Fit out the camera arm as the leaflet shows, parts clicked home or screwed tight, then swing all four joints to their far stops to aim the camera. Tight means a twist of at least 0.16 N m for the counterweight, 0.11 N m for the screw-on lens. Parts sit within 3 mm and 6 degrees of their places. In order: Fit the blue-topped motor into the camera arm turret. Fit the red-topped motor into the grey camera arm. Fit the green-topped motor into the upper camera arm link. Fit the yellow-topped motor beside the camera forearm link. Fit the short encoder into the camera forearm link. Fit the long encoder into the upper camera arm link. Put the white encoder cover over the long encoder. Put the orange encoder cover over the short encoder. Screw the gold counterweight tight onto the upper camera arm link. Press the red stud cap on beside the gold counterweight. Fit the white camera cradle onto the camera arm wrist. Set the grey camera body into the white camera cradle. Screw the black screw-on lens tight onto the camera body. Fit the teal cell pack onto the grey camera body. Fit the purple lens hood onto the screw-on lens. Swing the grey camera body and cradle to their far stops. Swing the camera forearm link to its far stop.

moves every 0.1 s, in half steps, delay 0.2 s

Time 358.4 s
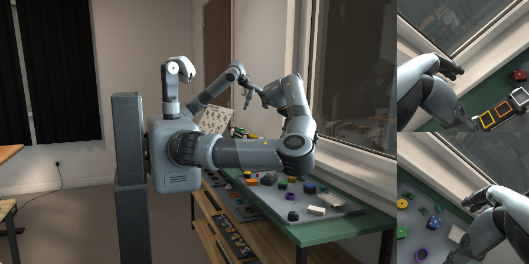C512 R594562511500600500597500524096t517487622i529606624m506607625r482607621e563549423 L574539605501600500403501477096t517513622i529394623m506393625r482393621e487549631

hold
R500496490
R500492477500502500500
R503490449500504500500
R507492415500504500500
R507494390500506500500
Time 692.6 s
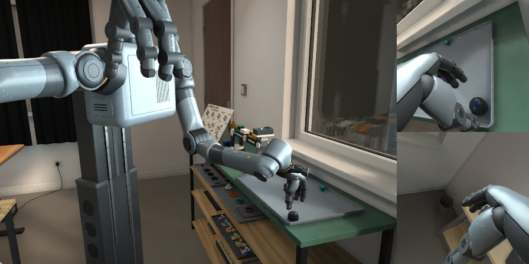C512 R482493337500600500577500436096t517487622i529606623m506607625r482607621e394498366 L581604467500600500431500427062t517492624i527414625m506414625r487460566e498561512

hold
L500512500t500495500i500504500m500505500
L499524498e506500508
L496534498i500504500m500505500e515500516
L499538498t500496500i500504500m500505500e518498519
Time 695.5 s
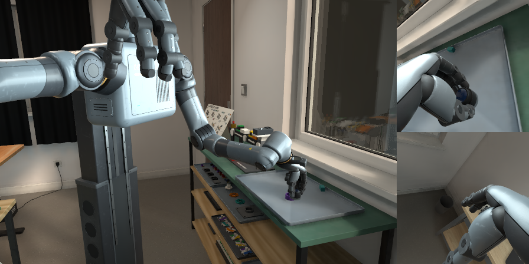C512 R482493337500600500577500436096t517487622i529606623m506607625r482607621e394498366 L587599483500600500426500433028t517475623i526431625m506431625r487459558e505560531

L534448606502514499500
L525446608502514499500
L513446610500516500500
L502444611500516500500
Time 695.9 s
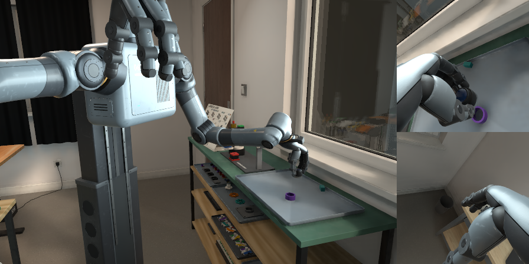C512 R482493337500600500577500436096t517487622i529606623m506607625r482607621e394498366 L596588505500600500419500441028t517475623i526430625m506431625r487458557e505558547

L495444612500514500500
L485446609501514502500e461474572
L476446608503514500500
L469446609502514499500
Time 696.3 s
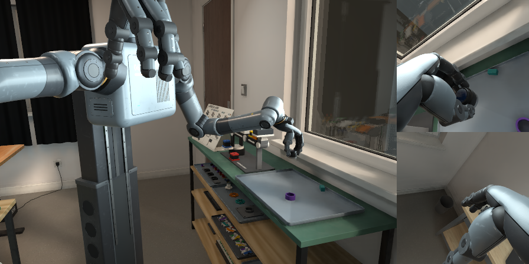C512 R482493337500600500577500436096t517487622i529606623m506607625r482607621e394498366 L597576529500600499413500451028t517475623i526430625m506431625r487458557e500554562

L464446606500514500500
L460446604501514502500
L454448603501514502500
L453450601501514502500
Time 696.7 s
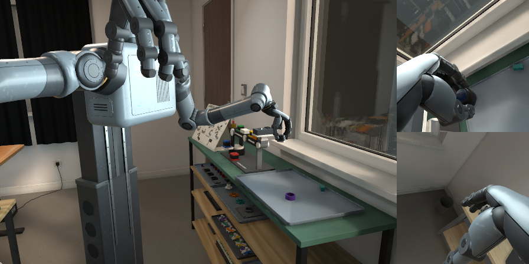C512 R482493337500600500577500436096t517487622i529606623m506607625r482607621e394498366 L591565553501600500408500461028t517475623i526430625m506431625r487458557e488548575

L452452594500514500500
L460460578500510500500
L469474558501508502500
L483498534
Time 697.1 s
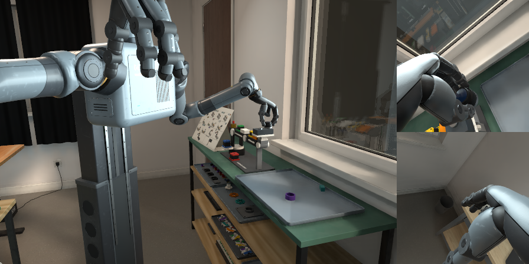C512 R482493337500600500577500436096t517487622i529606623m506607625r482607621e394498366 L581554574500600500404500471028t517475623i526430625m506431625r487458557e476543582

L496516514
L500516503500500500500
hold
hold
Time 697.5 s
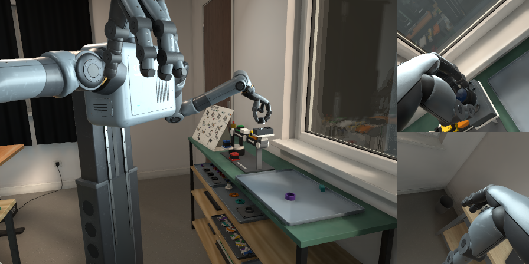C512 R482493337500600500577500436096t517487622i529606623m506607625r482607621e394498366 L577553583500600500403500475028t517475623i526430625m506431625r487458557e471541583

hold
L500500500
L500502500
L497510502
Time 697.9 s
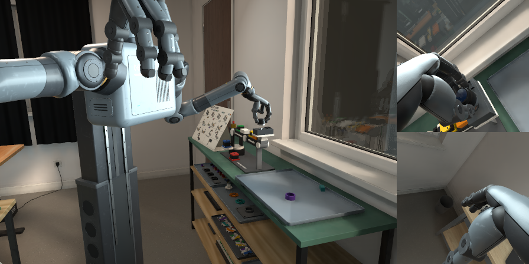C512 R482493337500600500577500436096t517487622i529606623m506607625r482607621e394498366 L577553583500600500403500475028t517475623i526430625m506431625r487458557e470542582

L494516505
L494518505
L495518504
L498516504
